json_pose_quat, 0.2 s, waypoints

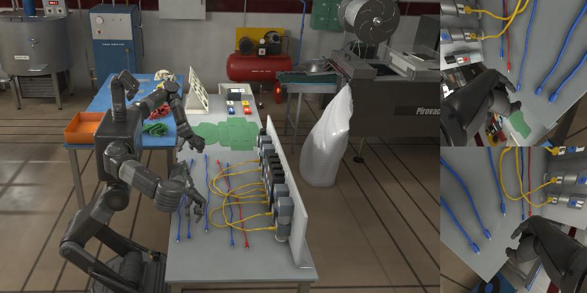R 334 -275 95, -17 -70 -69, 92 14 -38, 12, tips 15 27 124, 16 66 126, 6 43 74, -10 40 66, -22 39 59. L 337 350 94, -16 70 -69, -91 16 38, 12, tips 15 -28 124, 15 -66 125, 7 -43 75, -10 -40 66, -21 -39 59. Base. Camera 359 -1601 1181, 6 88 -48, 100 -5 3
{"right": {"position": [0.334, -0.275, 0.095], "rotation": [0.148, 0.545, 0.742, -0.362], "gripper": 0.012, "thumb": [0.015, 0.027, 0.124], "index": [0.016, 0.066, 0.126], "middle": [0.006, 0.043, 0.074], "ring": [-0.010, 0.040, 0.066], "little": [-0.022, 0.039, 0.059]}, "left": {"position": [0.337, 0.350, 0.094], "rotation": [0.150, -0.536, 0.747, 0.363], "gripper": 0.012, "thumb": [0.015, -0.028, 0.124], "index": [0.015, -0.066, 0.125], "middle": [0.007, -0.043, 0.075], "ring": [-0.010, -0.040, 0.066], "little": [-0.021, -0.039, 0.059]}, "base": [0.000, 0.000, 0.000]}

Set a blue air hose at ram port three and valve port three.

{"right": {"position": [0.314, -0.273, 0.069], "rotation": [0.153, 0.578, 0.716, -0.360], "index": [0.015, 0.066, 0.125], "middle": [0.006, 0.044, 0.074], "little": [-0.021, 0.040, 0.059]}, "left": {"position": [0.320, 0.366, 0.069], "rotation": [0.157, -0.569, 0.723, 0.360], "gripper": 0.011, "ring": [-0.010, -0.041, 0.066]}}
